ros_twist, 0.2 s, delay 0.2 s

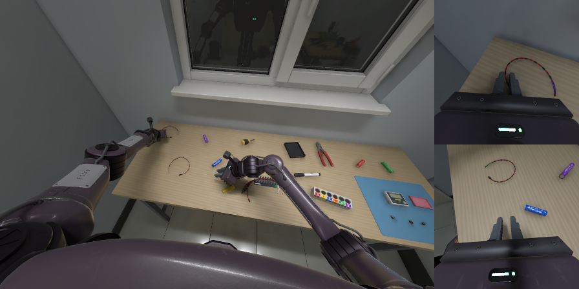R 468 63 73, 17 65 -74, 97 -25 0, 16. L 735 491 15, 73 22 -64, 29 -96 0, 11. Camera 132 13 710, 63 10 -77, 16 -99 0

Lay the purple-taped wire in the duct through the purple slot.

right_twist: {linear: {x: 0.000, y: 0.000, z: 0.000}, angular: {x: 0.00, y: 0.00, z: 0.00}}
right_gripper: {position: 0.016}
left_twist: {linear: {x: 0.002, y: -0.001, z: 0.000}, angular: {x: 0.00, y: 0.00, z: 0.00}}
left_gripper: {position: 0.003}
